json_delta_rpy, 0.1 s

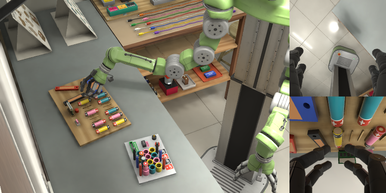R 492 -667 77, 66 -25 -71, 36 93 0, 25, tips 18 -21 147, 18 21 147, -18 21 146, -18 -21 147. L 491 273 160, 0 0 -100, 31 -95 0, 126, tips 18 74 147, 18 -74 147, -18 -74 147, -18 74 147. Base. Camera 1392 463 1415, -55 -46 -70, -63 78 -1

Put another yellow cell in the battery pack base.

{"right": {"position": {"x": 0.0, "y": 0.6, "z": -2.3}}}
